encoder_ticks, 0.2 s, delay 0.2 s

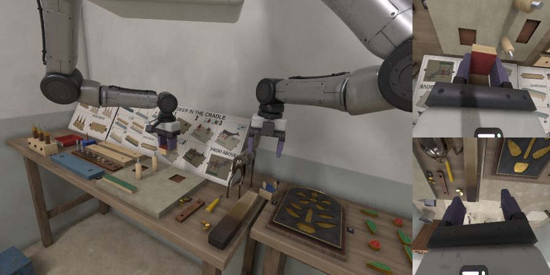R joints -46 31 -12 136 11 -83 41, 110 -265 240, 0 0 -100, -20 -98 0, 72. L joints 14 25 -68 103 22 -84 35, 281 76 161, 2 -2 -100, 52 85 -1, 39. Torso joints 651. Base. Camera -512 -125 467, 95 6 -31, 8 -100 6
1528,2395,1908,3592,2178,1098,2519,72,2213,2338,1273,3219,2304,1097,2444,39,651,0,0,2048

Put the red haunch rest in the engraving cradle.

1528,2395,1909,3592,2178,1098,2520,72,2209,2461,1331,3212,2384,1180,2392,0,651,0,0,2048
